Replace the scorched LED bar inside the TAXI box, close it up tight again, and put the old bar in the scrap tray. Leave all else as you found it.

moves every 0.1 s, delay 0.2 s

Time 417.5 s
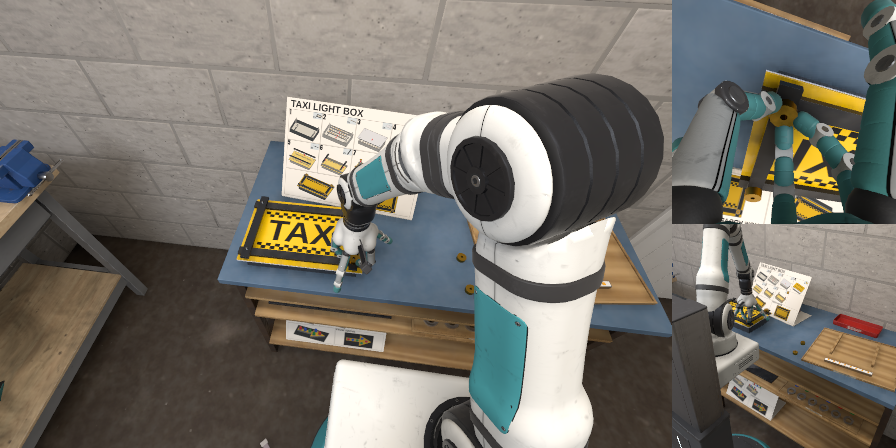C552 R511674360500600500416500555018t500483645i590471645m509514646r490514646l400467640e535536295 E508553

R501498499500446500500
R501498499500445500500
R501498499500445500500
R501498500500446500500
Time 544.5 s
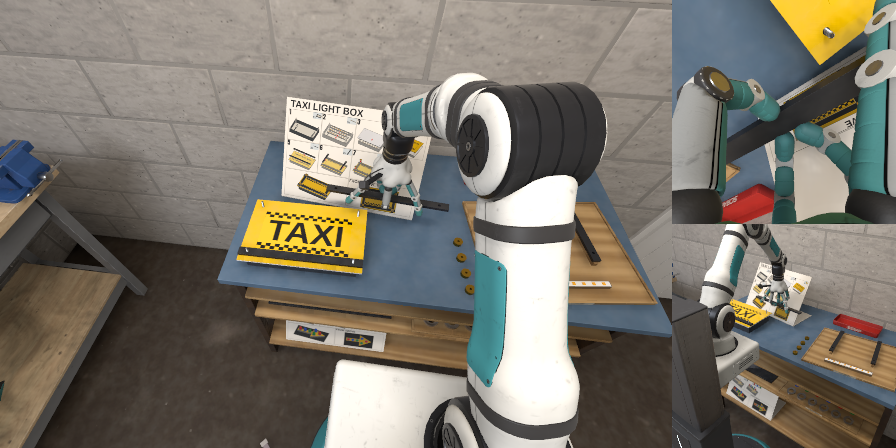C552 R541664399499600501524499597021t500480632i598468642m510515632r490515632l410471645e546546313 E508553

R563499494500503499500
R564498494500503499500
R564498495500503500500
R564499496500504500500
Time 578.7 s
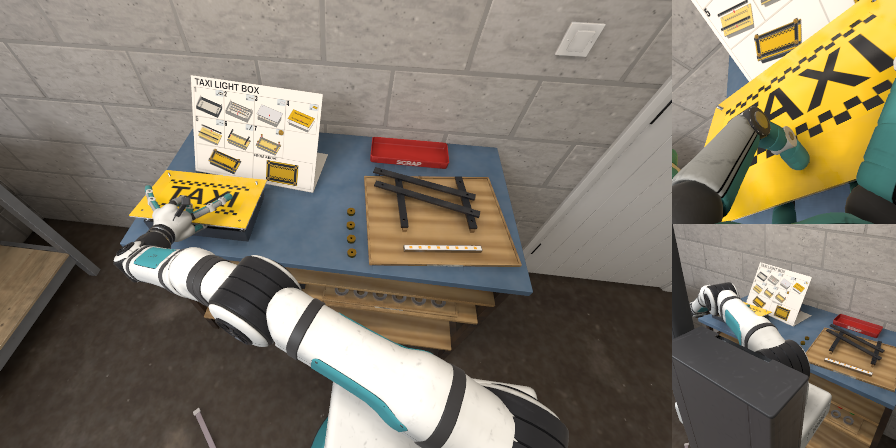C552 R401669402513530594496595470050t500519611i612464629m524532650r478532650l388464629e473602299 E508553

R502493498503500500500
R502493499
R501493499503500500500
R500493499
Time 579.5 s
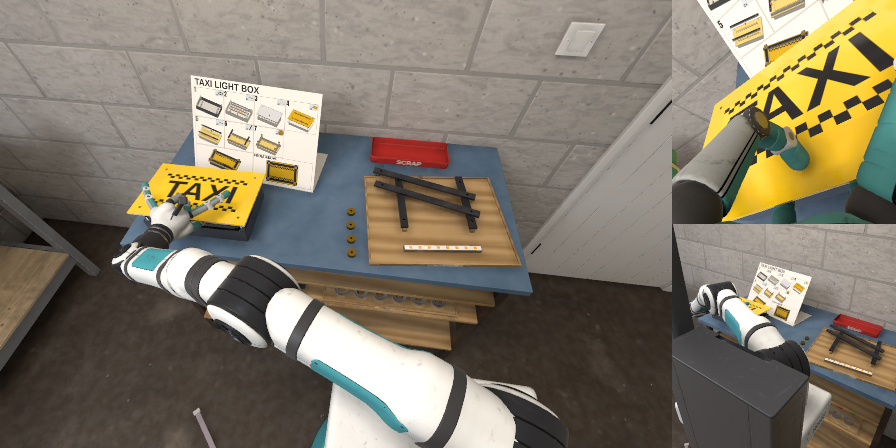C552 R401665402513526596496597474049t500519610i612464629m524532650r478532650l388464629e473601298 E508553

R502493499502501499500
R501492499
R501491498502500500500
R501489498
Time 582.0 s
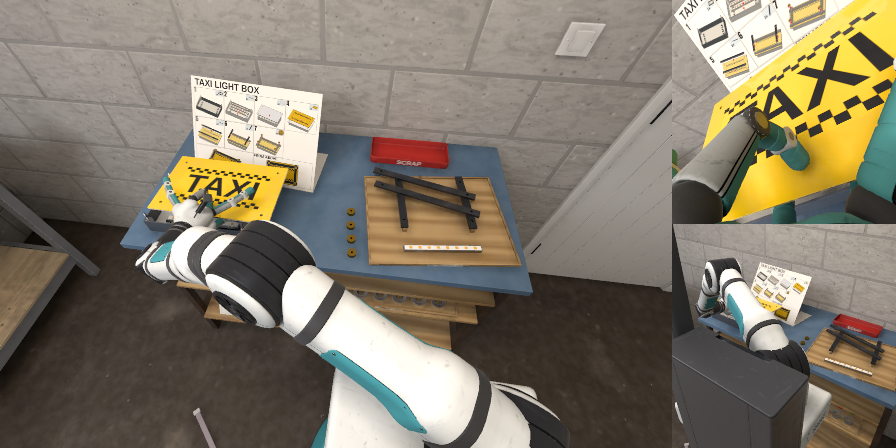C552 R424658399517523596496597478049t500519610i612464629m524532650r478532650l388464629e481577298 E508553

R559498493502504499500
R559498493502504500500
R559497494501504500500
R559497493501504500500
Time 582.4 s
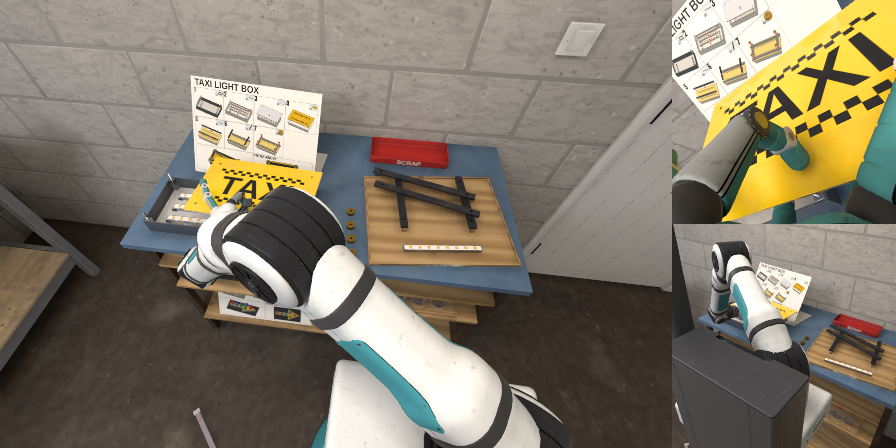C552 R449658396521522595495598479049t500519610i612464629m524532650r478532650l388464629e489565299 E508553

R559498493501504500500
R559498493502504499500
R558498493502504499500
R558498493501504500500
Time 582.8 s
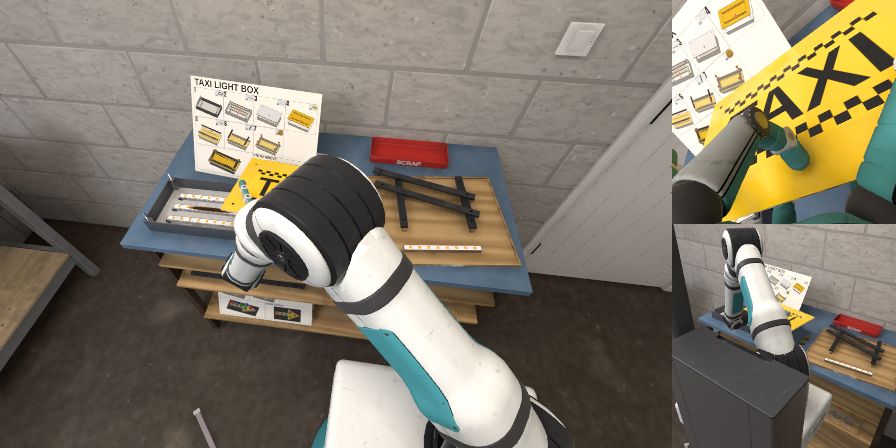C552 R474658393525521594494598479049t500519610i612464629m524532650r478532650l388464629e498557300 E508553

R558498493501504500500
R559498494502503499500
R559498495502503499500
R559497497501504500500
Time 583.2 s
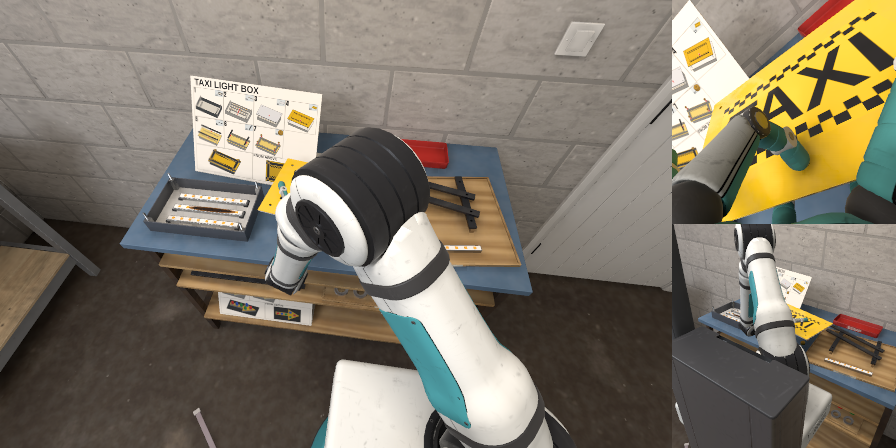C552 R499658391529521593494598480049t500519610i612464629m524532650r478532650l388464629e507551303 E508553

R558497499501504500500
R558498502502503499500
R558498506502503499500
R557498512501503500500
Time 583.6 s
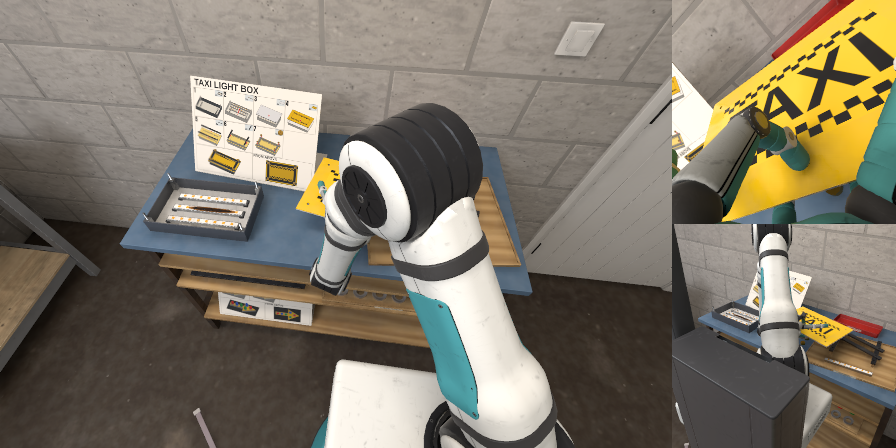C552 R523658391534520592493598481049t500519610i612464629m524532650r478532650l388464629e519548307 E508553

R555498517501503500500
R553497521502503500500
R552498523502503499500
R549499521501503499500
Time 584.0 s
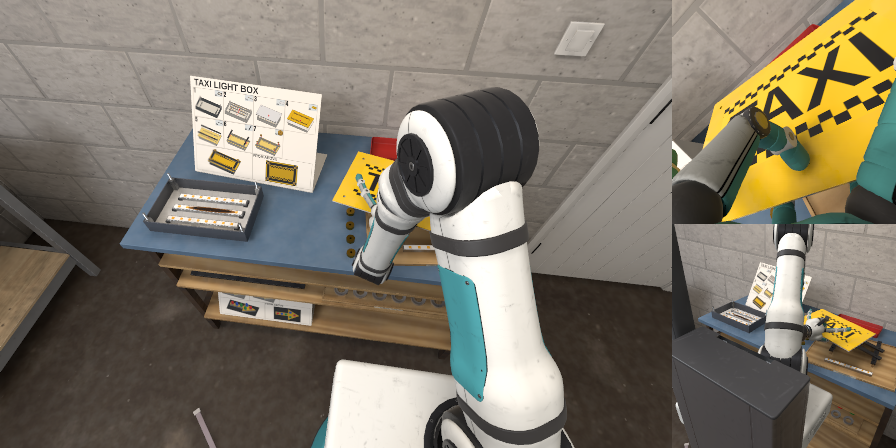C552 R547658398537519591492598482049t500519610i612464629m524532650r478532650l388464629e532548313 E508553

R546500516501503500500
R541501510
R537504504501502499500
R532504501501502499500
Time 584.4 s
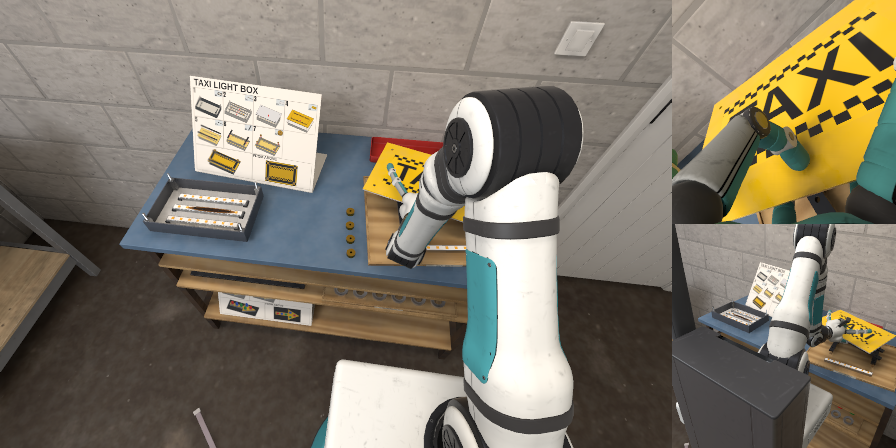C552 R567659405541519589491598483049t500519610i612464629m524532650r478532650l388464629e544550317 E508553

R527503500
R520502499501501500500
R514501498
R507500499
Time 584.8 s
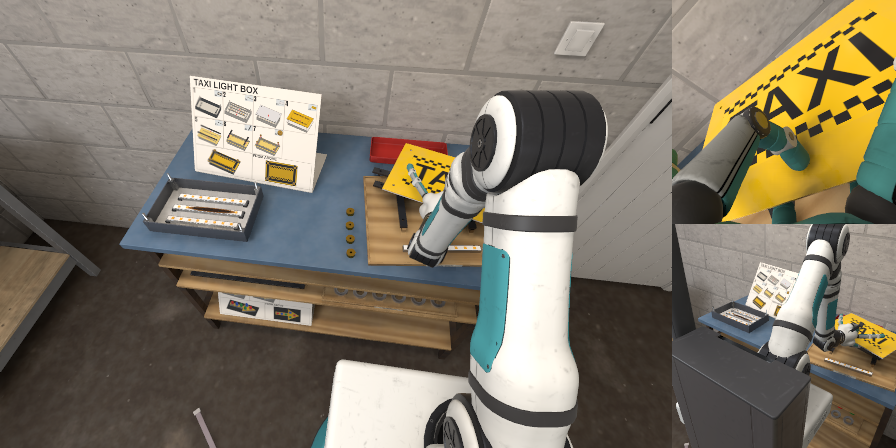C552 R578661406542519589492598483049t500519610i612464629m524532650r478532650l388464629e551552319 E508553

hold
hold
hold
hold
hold
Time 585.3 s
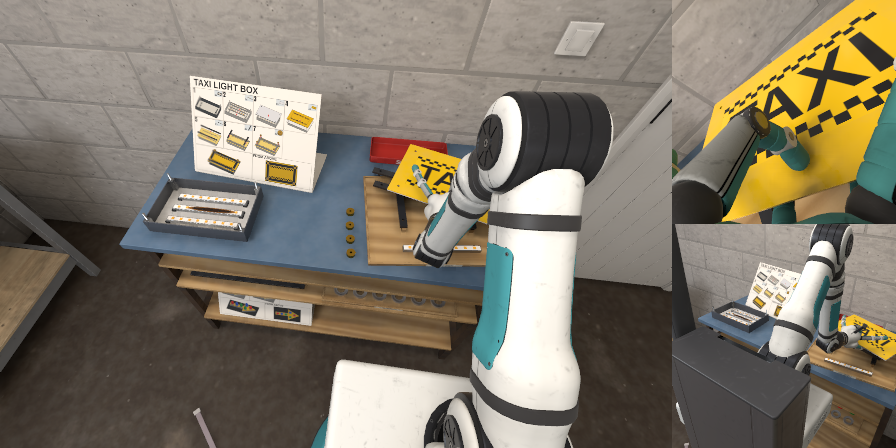C552 R580661406543519588492598483049t500519610i612464629m523532650r478532650l388464629e552552320 E508553

hold
R500498499
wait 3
R501505499
R502513500
R502522500
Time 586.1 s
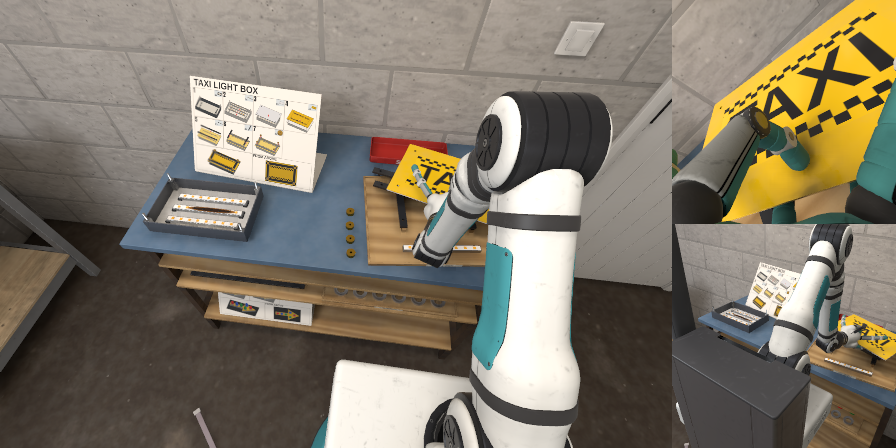C552 R580662406543519588492598483049t500519610i612464629m523531650r478532650l388464629e552553321 E508553

R501526500
R500524499
R500518499
R501513498
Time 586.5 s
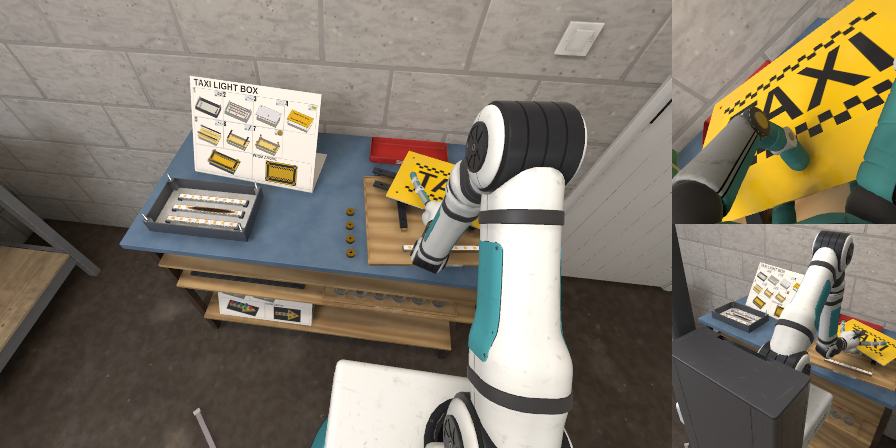C552 R580672406543519588492598483049t500519610i612464629m523531650r478532650l388464629e552562328 E508553

R501509498
hold
hold
R501498499
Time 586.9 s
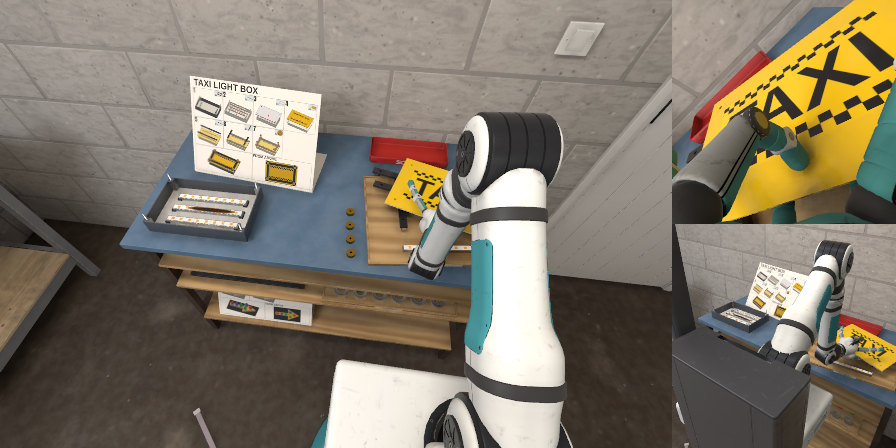C552 R580678406543519588492598483049t500519610i612464629m523531650r478532650l388464629e552566331 E508553

hold
hold
hold
Rt500495511m512517500r488516500
Rt500492517r488517500
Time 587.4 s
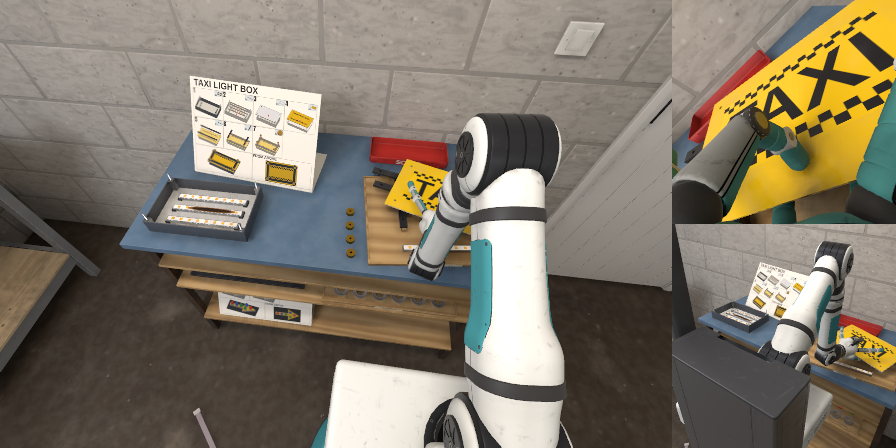C552 R580678406543519588492598483049t500519610i612464629m523531650r478531650l388464629e552566331 E508553

Rt500489521m513517500r486517500
Rt500498504m514516497r486516497
Rt500504493m513515496r486515496
Rt500506489m509509496r493508497
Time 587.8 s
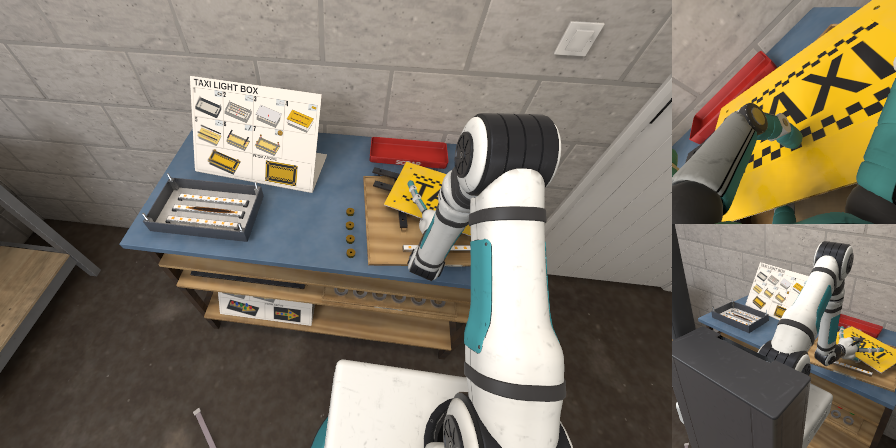C552 R580677406543518589492598484076t500511629i612464629m538552650r463551650l388464629e552566331 E508553

R501500499499500500500t500505493m497496499r503497499
R501500499m489488500r511488500
Rt500502500
R501500499t500501502
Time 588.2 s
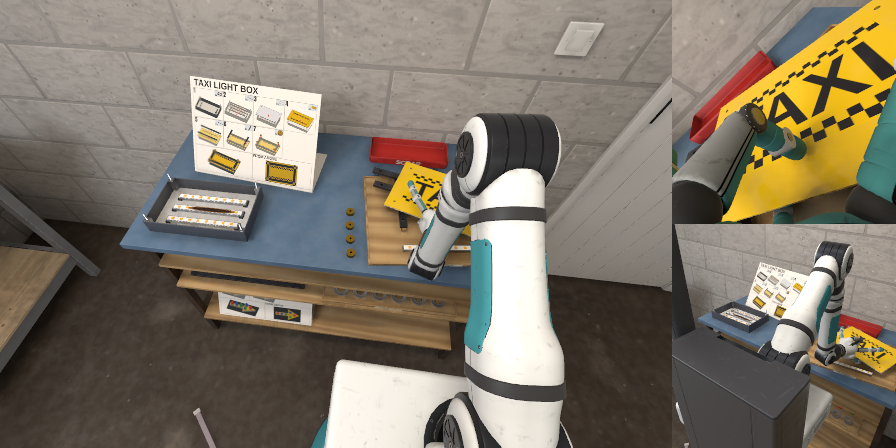C552 R580678406543519588492598483084t500518618i612464629m540553647r461553647l388464629e552566331 E508553

Rt500502501
Rt500502499
R500499498
R497498493497500501500
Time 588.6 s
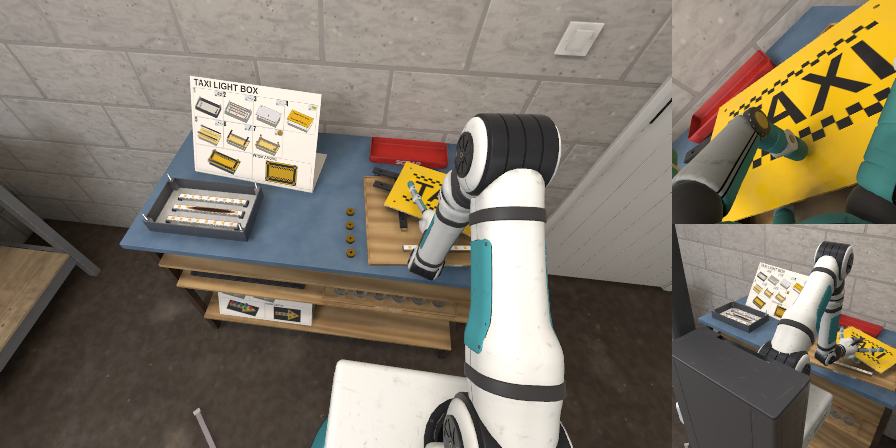C552 R580678406543519588492598483074t500520619i612464629m534546648r467547647l388464629e552566331 E508553

R494498487495500503500
R492497482492500504500
R491498480489500505500
R491496477486500507500
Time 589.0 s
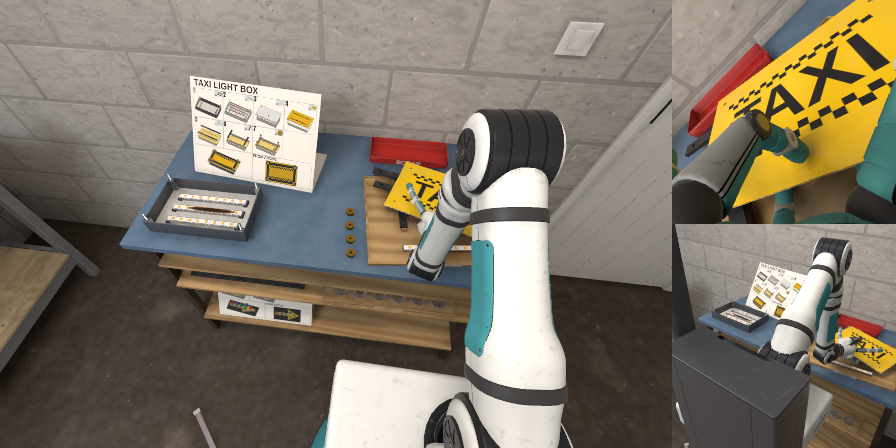C552 R577678402542526587489596476074t500521618i612464629m534546648r467546647l388464629e551561328 E508553

R490494476484500508500
R491492479487500506500
R494492484492500504500
R497495491496500502500
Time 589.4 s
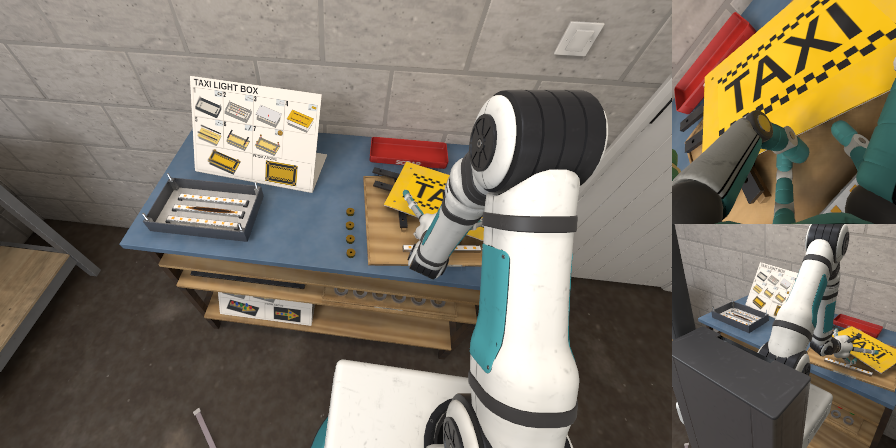C552 R573676393539547580480588458074t500521618i612464629m534546648r467546647l388464629e549549316 E508553

hold
hold
hold
R500492497498500501500t500487513i501500500m499499499r500498499l499500500
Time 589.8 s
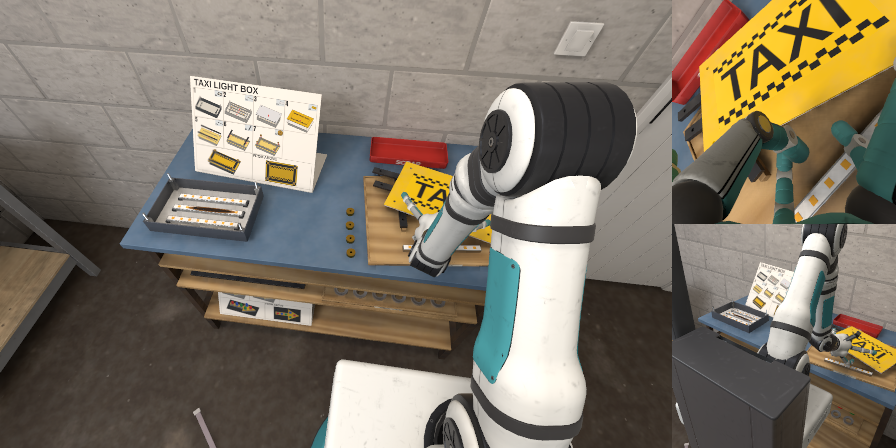C552 R572675391538550578478586455074t500521618i612464629m534546648r467546647l388464629e549546313 E508553

R500484496495502503500t500455529m497496499r502496499
R501478497493508507500m495494499r504493499
R501476499491513511500m494492500r506492500
R500479502492515512500m493491500r507491500
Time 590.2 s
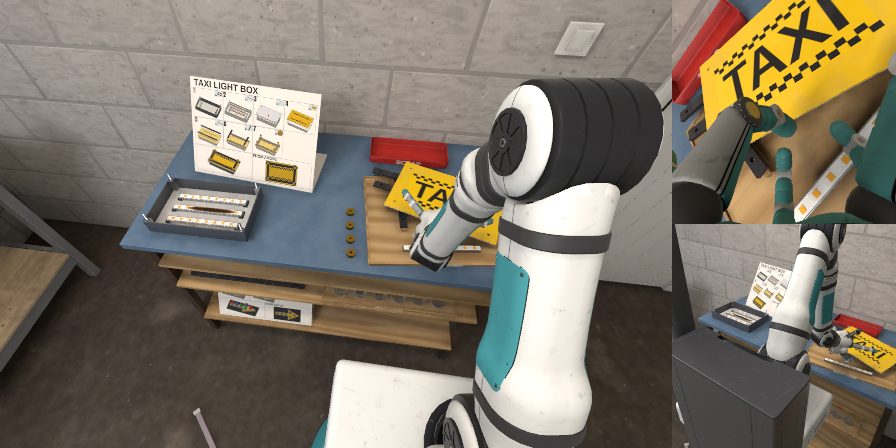C552 R572670390539557573472582451065t500485644i613464629m531543647r469543646l387464629e548540306 E508553

R501484503493515511500m493491500r507491500
R502488504494516511500m493491500r507491500
R503489505495517511500m493490500r507490500
R503491505496517511500m493490500r507490500
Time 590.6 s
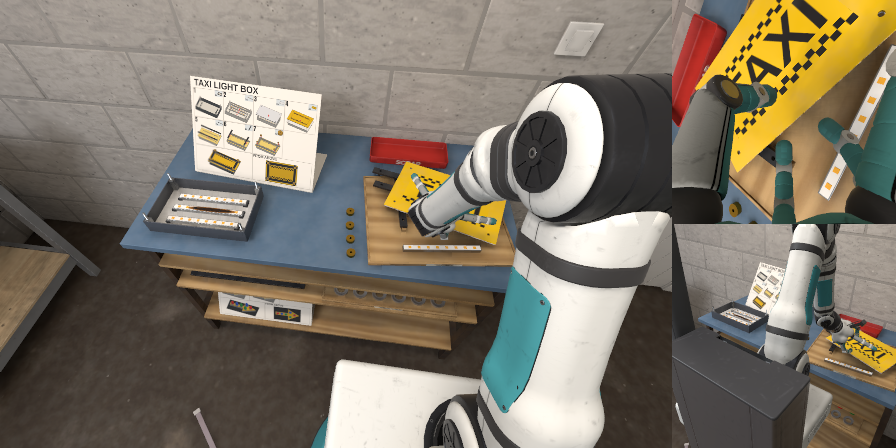C552 R572664391543570557448570452053t500476647i613464629m523532647r477532647l387464629e548535297 E508553

R504492505496517511500m493490500r507491500
R504492505496518512500t500509496i498500502m496494497r504494497l501500501
R505493506496518514500t500499500i500499500m499499500r500499500l500499500
R506493507496517516500t500498501m499499501r501499501
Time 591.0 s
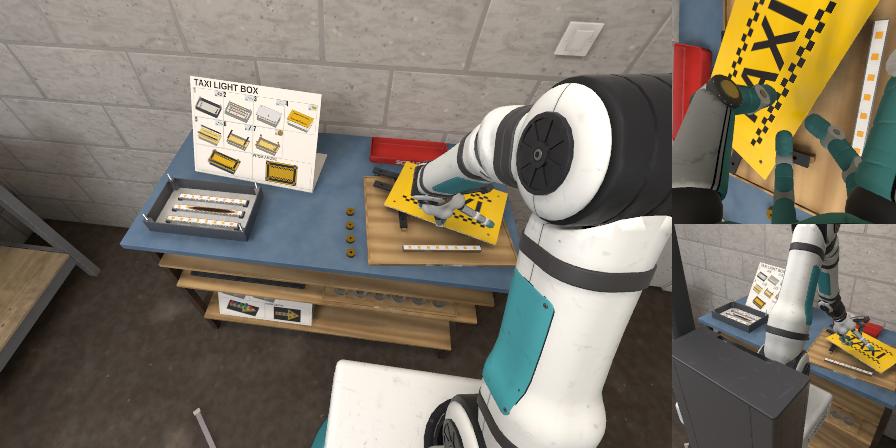C552 R573660393543580542426557465034t500478646i613464629m515521646r485521646l388464629e548535297 E508553

R506494508496515518500t500507496i499501501m495492497r505493497l502501502
R506496509495513519500t500499501i499501501m500499500r500500501l501501501
R507499510493511519500i500500499m501500500r500500501l499500499
R509501513489508520500
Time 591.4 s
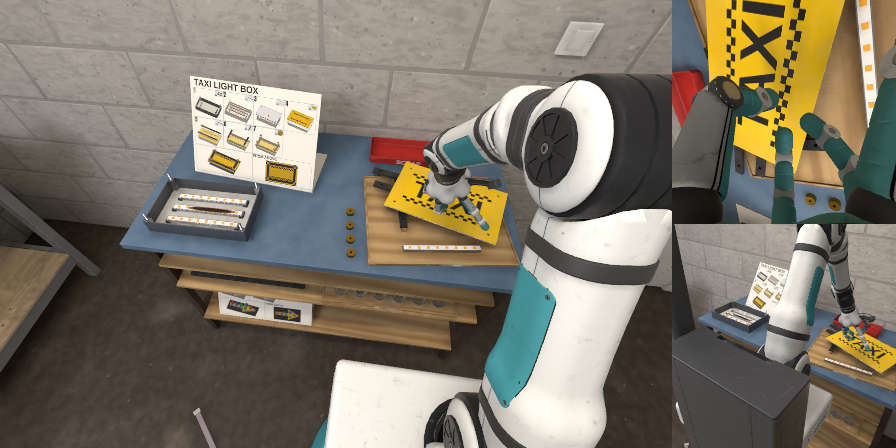C552 R575659397529592528408535481025t500482644i612464630m512517645r487518645l389464631e552537300 E508553

R509503515486506520500
R508504515485503516500t500499500i501500499
R506505512486500511500i500500501
R503503506491499506500
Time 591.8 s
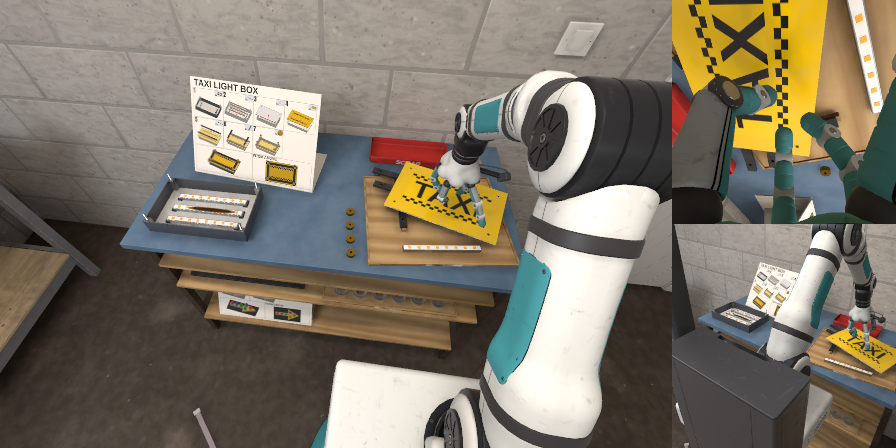C552 R578660402505600508401506486032t500476647i612463629m514519646r486520647l387463629e559545311 E508553

Ri500500501
R501498498
hold
Ri501500499
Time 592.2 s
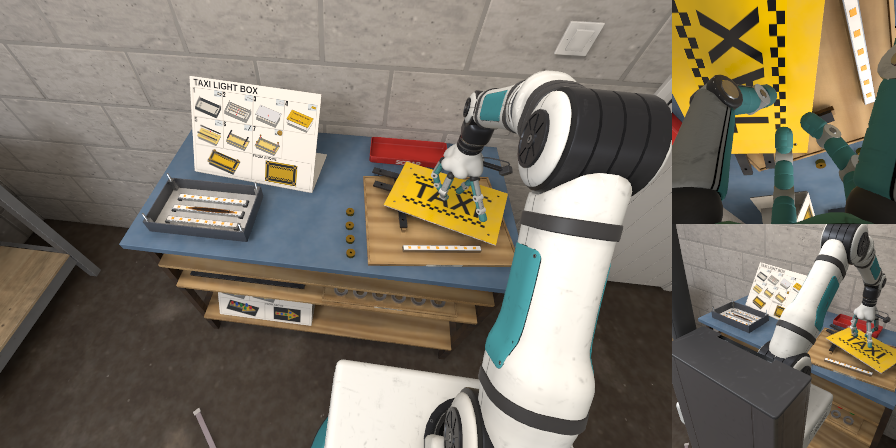C552 R578661404499600500401499485032t500476647i612463630m514519646r486520647l387463629e561549316 E508553

hold
hold
R500500499
Ri503499497
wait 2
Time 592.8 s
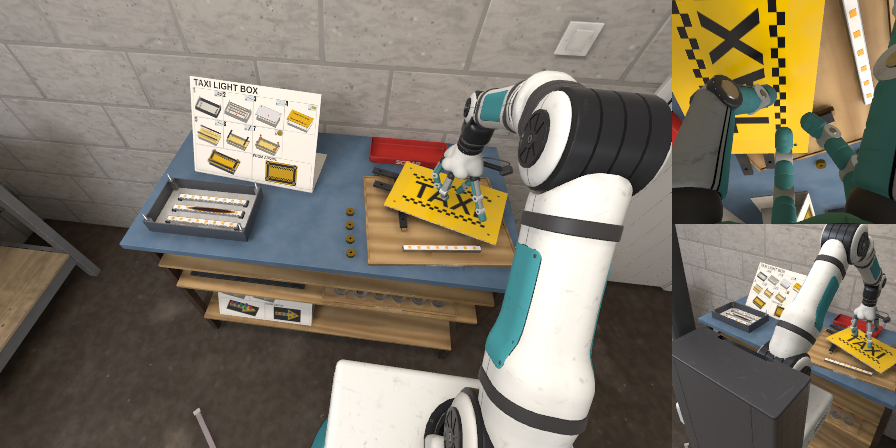C552 R578661404500600500401500485032t500476647i611464631m514519646r486520647l387463629e561550316 E508553

B502503500
B508512500
B516526500
B524538500
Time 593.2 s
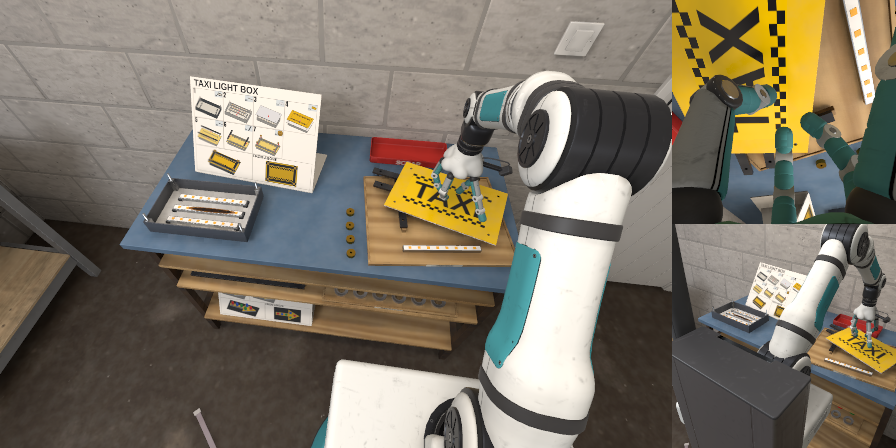C552 R578661404499600500401499485032t500476647i612464630m514519646r486520647l387463629e560550317 E508553

B528544500
B529544499
B525538499
B518527500
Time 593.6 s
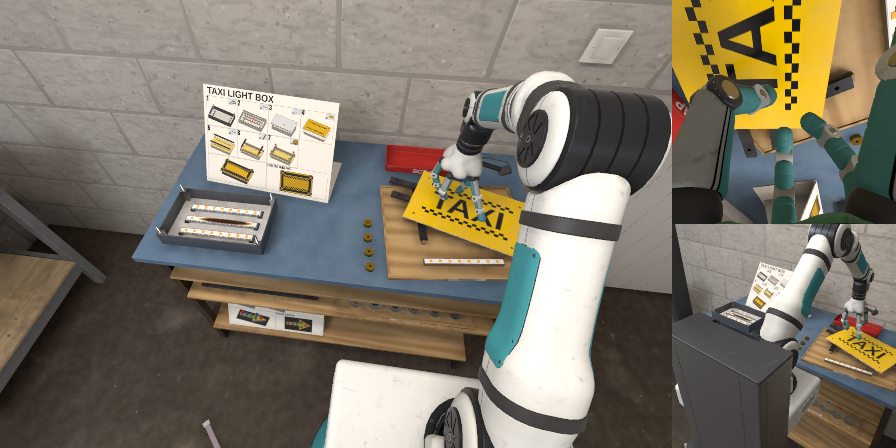C552 R578662404500600500401500485032t500476647i612464630m515519646r486520647l387463629e561550316 E508553

B508513500
hold
hold
hold
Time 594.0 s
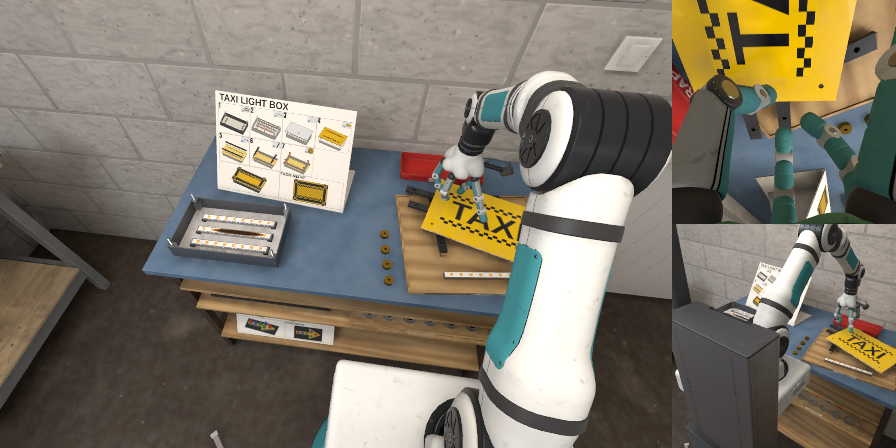C552 R579661403500600500401500485032t500476647i612464630m515519646r486520647l387463629e562549315 E508553

hold
hold
hold
hold
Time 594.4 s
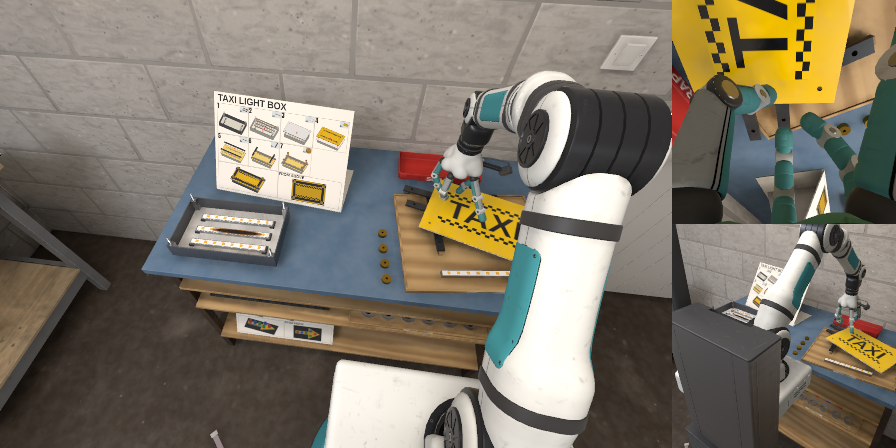C552 R578661404500600500401500485032t500476647i612464630m515519646r486520647l387463629e561550316 E508553

R493499497500498500500t500501500i501500499r501499500
R482500495500496500500m500501500r501499499
R467500492500492500500t500509496i499500500m496495497r505493496l502501502
R454500490500489500500t500502500i501499498m499500501r501499500l501500500
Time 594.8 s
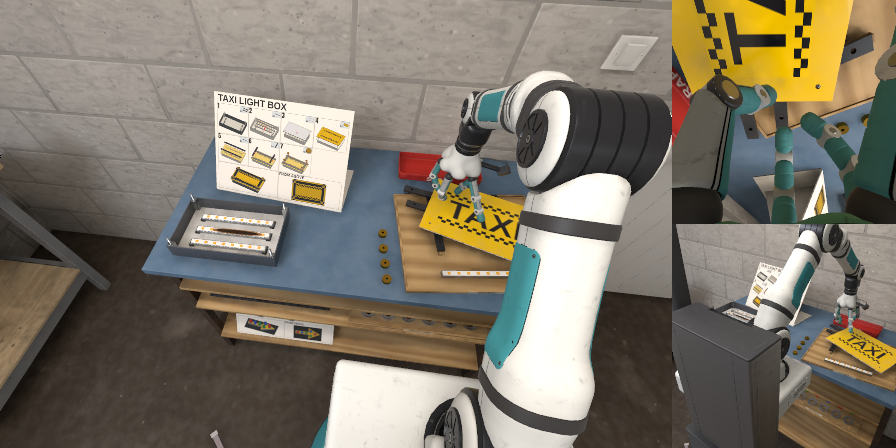C552 R575662403500600500402500482031t500477647i611464631m515519646r486519647l387463629e559549315 E508553

R444500488500487500500t500502499i502499498m499500500r501499500
R439501487500486500500t500510495i502500499m495493496r505493496l503501503
R438501487500485500500t500498501i503499498m500499501r499501501l499500499
R438501487500485501500i503499497
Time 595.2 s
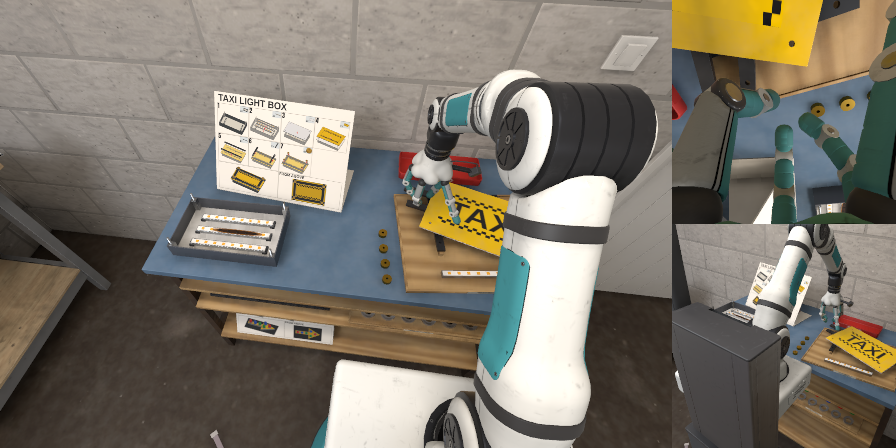C552 R552662399500600500406500465021t500483644i610464632m512517645r489515645l389464630e550545312 E508553

R438501486500485501500
R438501487500485501500
R437501488500485501500i503499498l499500500
R437501490500485501500
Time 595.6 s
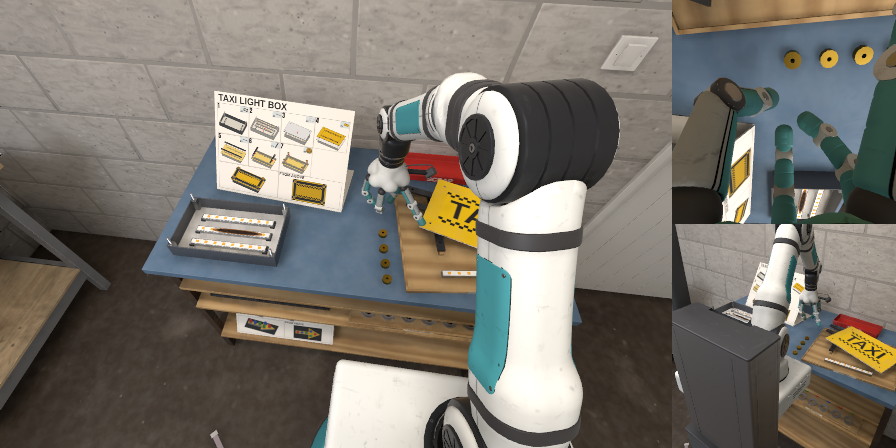C552 R525663394500600500417500445027t500479646i611464631m513517647r488517647l388464629e540544310 E508553

R437501491500484501500i501500499
R437501493500484501500i501500499
R437501494500485500500
R437501496500485500500
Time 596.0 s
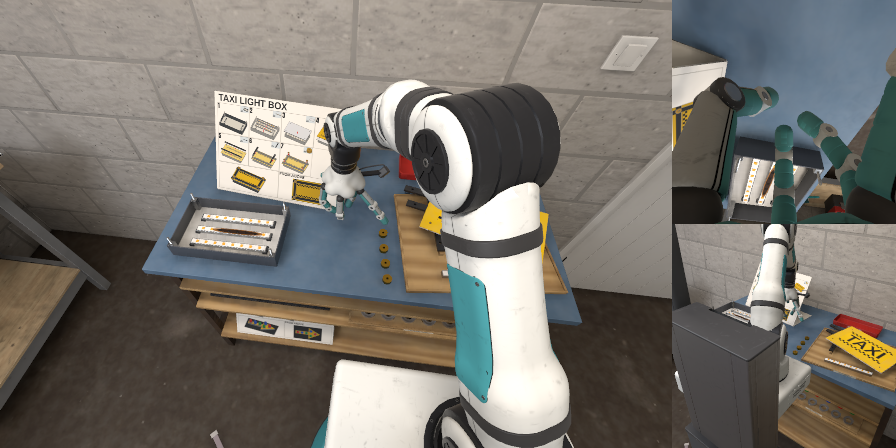C552 R498664391500600500432500427027t500478647i613463629m513517647r487517647l387464629e529547310 E508553

R437501498500484501500
R437501499500484501500
R436501500500485501500
R436500501500485501500
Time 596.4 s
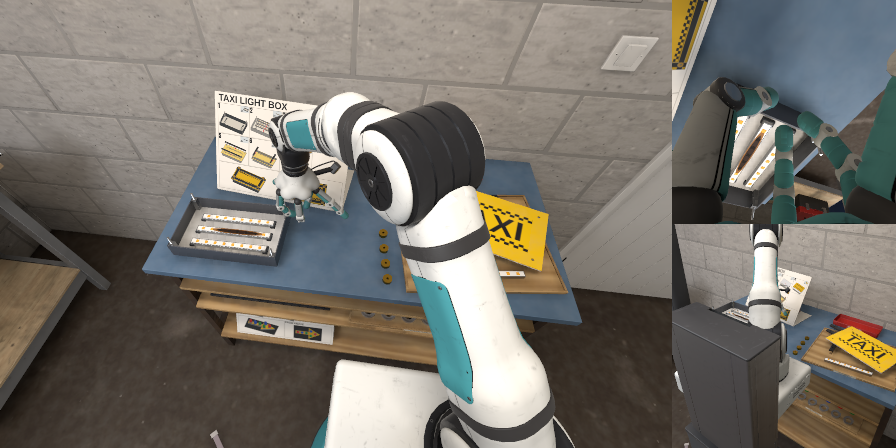C552 R470665391501600500451500413027t500478647i613463629m513517647r487517647l387464629e516554313 E508553

R437500501501484501500
R438501501501484501500
R443502500500486501500
R451502500500488501500
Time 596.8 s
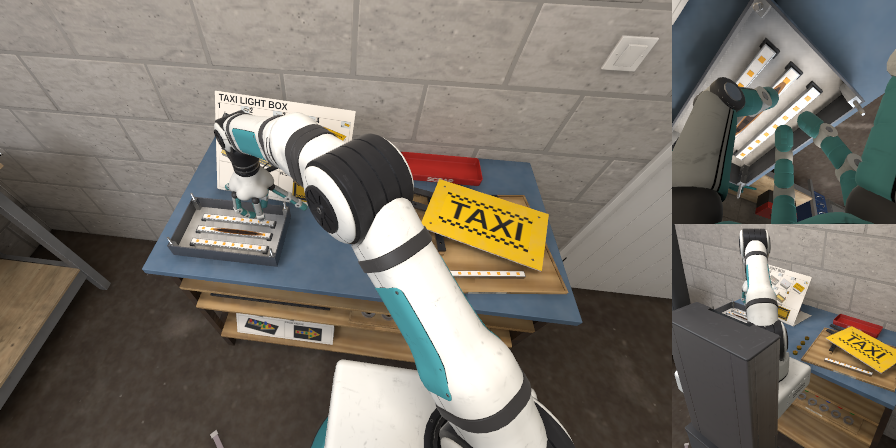C552 R443665392501600500472500404027t500478647i613464629m513517647r487517647l387464629e502568316 E508553

R465502499501491501500
R479503499501494501500
R491501499
hold
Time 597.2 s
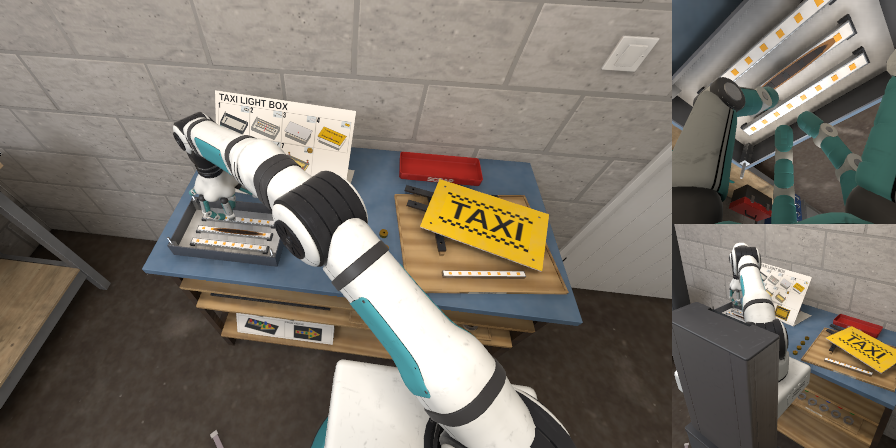C552 R427667392500600500486500401027t500478647i613464629m513517647r487517647l387464629e494582318 E508553

R501498499
R501499498500500500500
hold
R501499499
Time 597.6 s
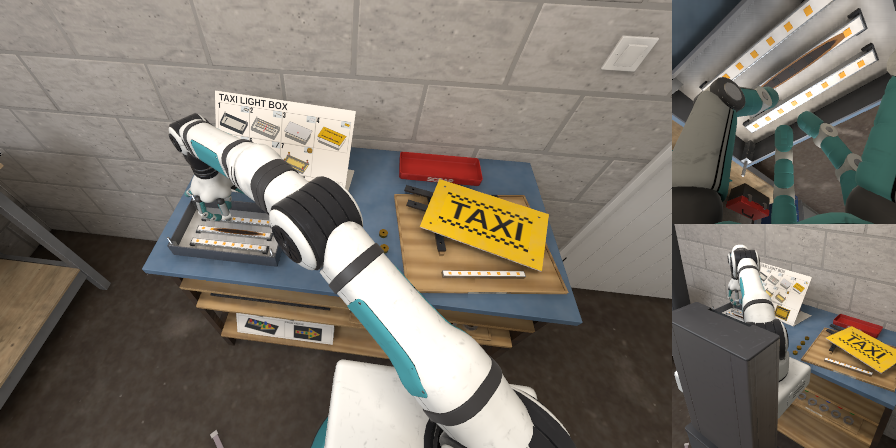C552 R426667392500600500486500401027t500478647i613464629m513517647r487517647l387464629e493583318 E508553

hold
R502500499
R502506498
R501513498
R501524498
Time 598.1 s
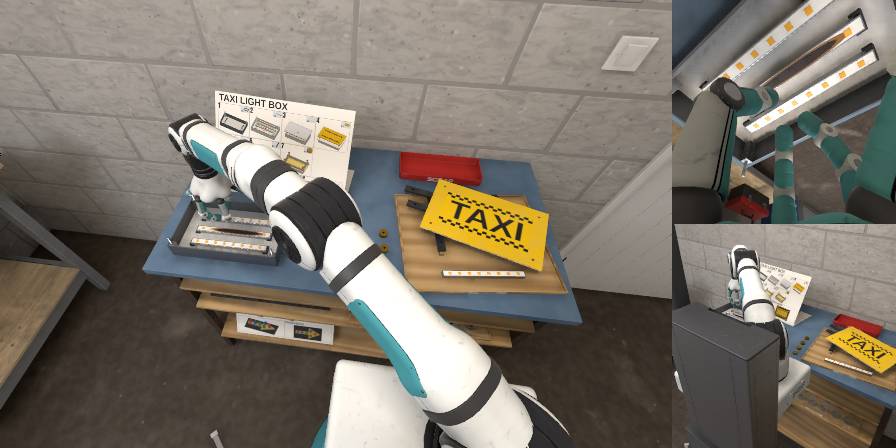C552 R426668392500600500487500401027t500478647i613464629m513517647r487517647l387464629e493584318 E508553

R501532498
R502533499
R502529499
R501523499
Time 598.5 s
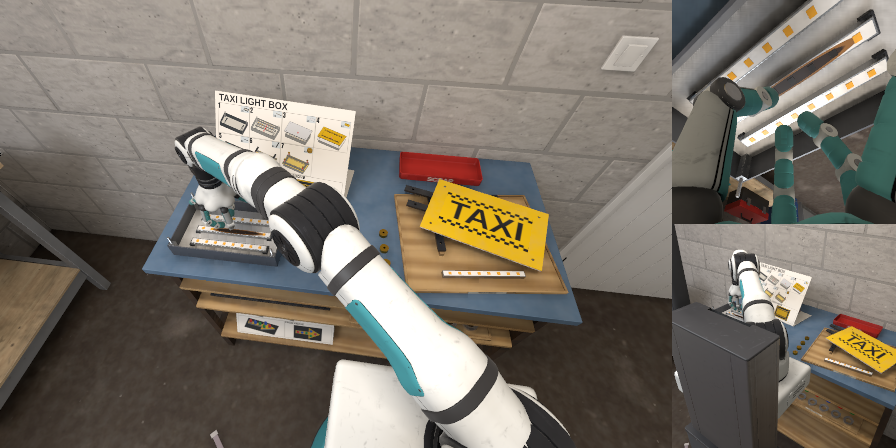C552 R426679392500600500487500401027t500478647i613464629m513517647r487517647l387464629e492589319 E508553

R501518498
R501511498
R501507498
hold
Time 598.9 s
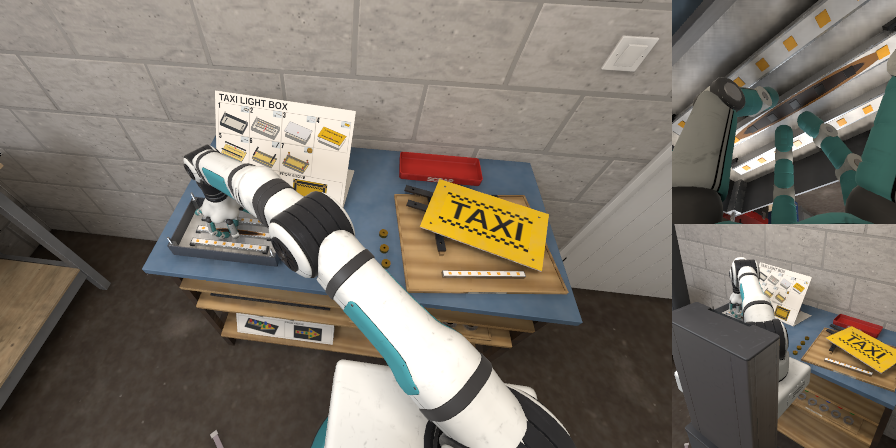C552 R426689392500600500487500401027t500478647i613464629m513517647r487517647l387464629e491594320 E508553

Rm500501500
R501501499
hold
Rt500502500m499499500r501499500
Rt500505500m497497500r502496500
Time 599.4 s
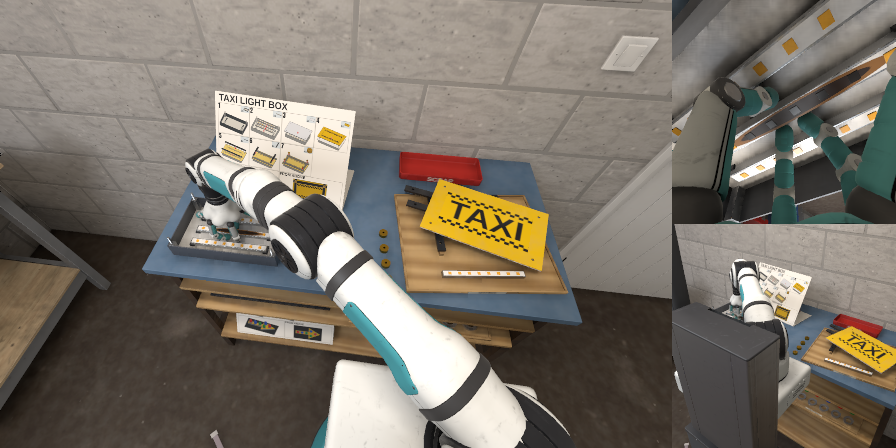C552 R426690392500600500487500401027t500479646i613464629m513517646r488517646l387464629e491594321 E508553

hold
Rt500505500m497496500r502496500
Rt500501500m499500500r500499500
Rt500511494i497501503m494492495r506492495l501500501
Rt500522485i495502505m488484487r512484487l504501504
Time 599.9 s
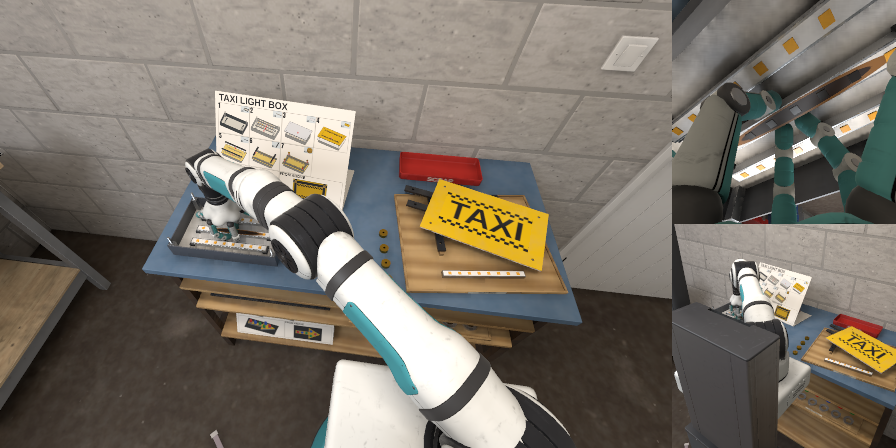C552 R425690392500600500487500401019t500483647i613464629m511515647r490515647l387464629e491594321 E508553

Rt500528479i494502505m485478482r516478482l507502506
Ri494502505r514479483l507502506
Ri494502505m488479484r512479484l506502505
Ri494502505l506502505
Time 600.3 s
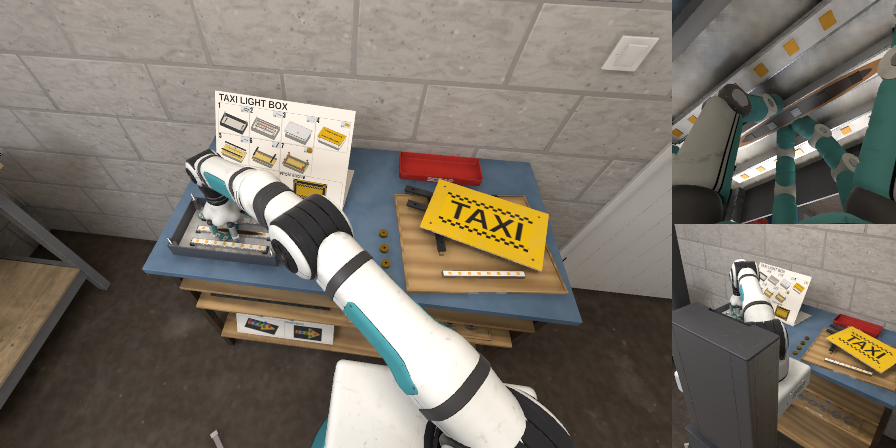C552 R426691392500600500487500401014t500486645i607466634m507513645r493513645l393465635e491594320 E508553

Ri494502505m489479484r511478484l506502505
hold
hold
R502497498
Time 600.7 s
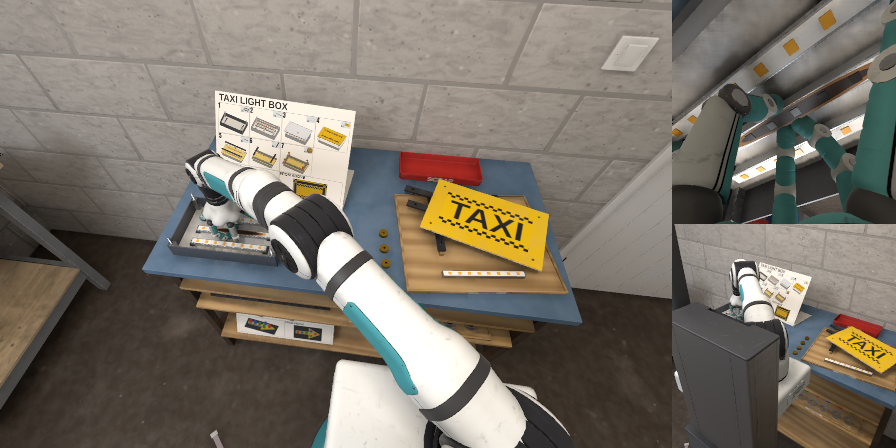C552 R426691392500600501487501401014t500486645i604467637m507513645r493513645l396467637e491594320 E508553

R502495498
R501493499m490478485r510478484
R501491499
R501492499
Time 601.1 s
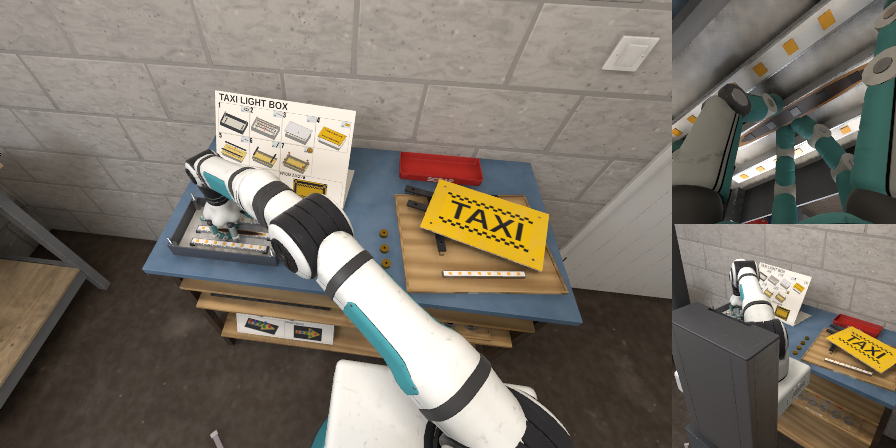C552 R426690392500600500487500401014t500485645i601468639m507513645r493513645l398468639e492593320 E508553

R501493499
R501491499
R501487499
R501478498m491477484r509478484
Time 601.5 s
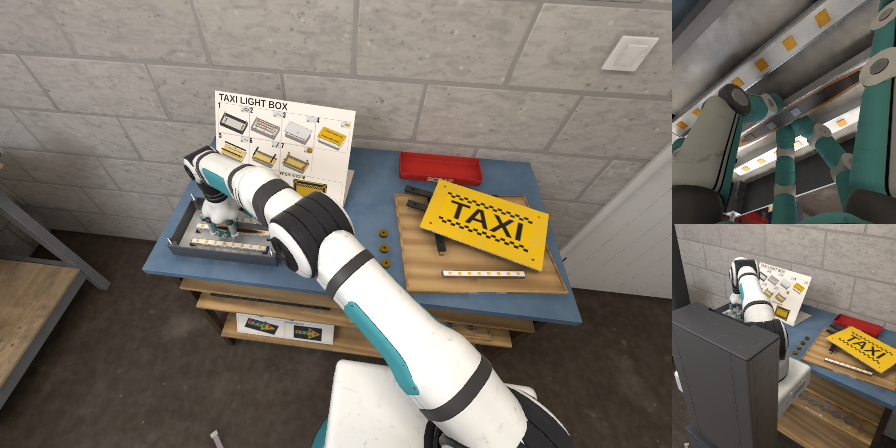C552 R426687392500600500487500401014t500485645i600468640m507513645r493513645l400468640e492592320 E508553

R501470498
R501470499
R502478499
R501488499
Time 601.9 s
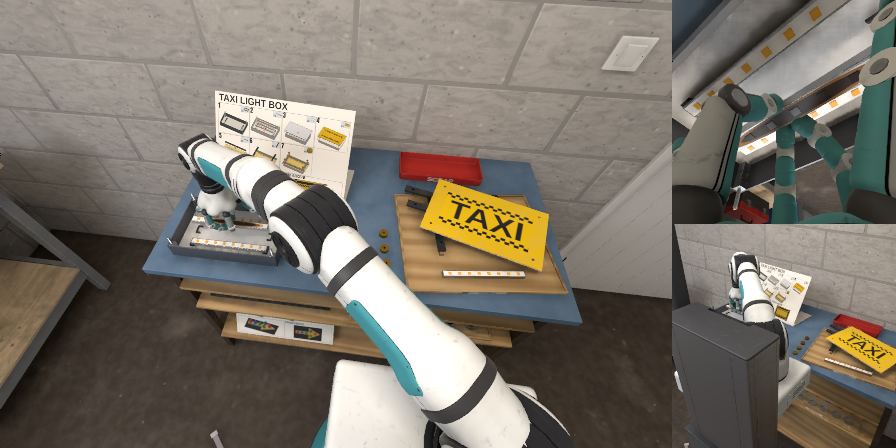C552 R426677392500600500487500401014t500485645i600468640m508513645r493513645l400468640e493587319 E508553

R501495498m492477484r508477485
R501498498
hold
hold
hold
